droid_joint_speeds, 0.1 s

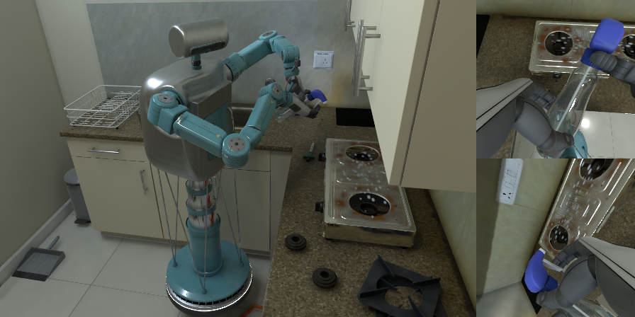R joints 73 6 -65 106 39 -65 172, 462 189 1206, 17 99 0, 58 -10 -81, 57, tips 16 12 125, 21 81 125, 4 85 125. L joints -40 109 57 131 105 -71 114, 362 216 1149, -16 -70 -70, -56 -52 65, 53, tips 15 -12 124, 21 -79 125, 4 -80 126. Torso joints 368. Base. Camera 851 -1206 1762, -41 77 -50, 89 45 -4

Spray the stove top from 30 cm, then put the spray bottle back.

[-0.02, 0.11, 0.05, 0.09, -0.02, -0.06, 0.03, 0.57, 0.009, 0.053, 0.001, 0.000, 0.081, 0.001, 0.000, 0.000, 0.000, -0.09, 0.21, 0.00, -0.09, 0.04, 0.16, -0.07, 0.61, 0.000, 0.000, 0.000, 0.000, 0.000, 0.000, 0.000, 0.000, 0.000, 0.000, 0.000, 0.000, 0.00]
